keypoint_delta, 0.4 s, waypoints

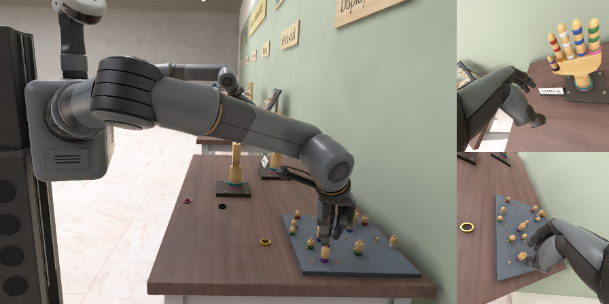R 229 338 664, 0 100 2, 60 -1 80, 22, tips 17 27 124, 25 66 125, 6 66 124, -13 40 67. L 89 212 1433, 0 100 -1, -81 0 -59, 65, tips 17 -6 123, 27 -87 124, 6 -87 125, -16 -88 121. Base. Camera 1156, 1 23 97, 100 -3 0

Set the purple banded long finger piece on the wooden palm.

R496518502498499493503500500t500500500i500500500m500500500r500500500 L500500500503501503496501498t500500500i500500500m500500500r500500500 B500500500
